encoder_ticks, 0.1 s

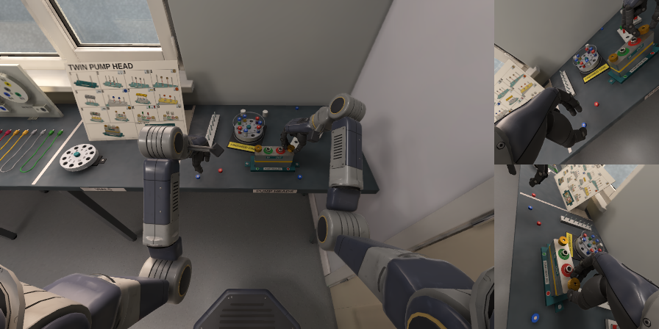R joints 2 44 6 70 26 -92 -51, 601 -156 102, 0 0 -100, 64 76 0, 21, tips 16 29 125, 24 64 126, 6 64 126, -10 40 62, -21 39 56. L joints -14 25 8 108 -3 -97 -3, 503 140 133, -1 1 -100, -99 13 1, 31, tips 15 -24 124, 24 -70 125, 6 -70 125, -10 -40 66, -21 -39 59. Torso joints 581. Base. Head 0 52. Camera 109 0 635, 61 0 -79, 0 -100 0
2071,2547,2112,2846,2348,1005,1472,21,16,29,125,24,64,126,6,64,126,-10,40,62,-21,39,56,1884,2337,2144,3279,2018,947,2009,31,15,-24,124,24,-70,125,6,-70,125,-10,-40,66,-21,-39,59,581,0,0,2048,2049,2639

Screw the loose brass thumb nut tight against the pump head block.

2062,2533,2115,2872,2326,1018,1519,5,15,33,124,23,61,125,6,63,125,-10,41,66,-21,39,59,1884,2337,2144,3280,2018,946,2009,31,15,-24,124,24,-70,126,7,-70,125,-10,-40,66,-21,-39,59,581,0,0,2048,2049,2639
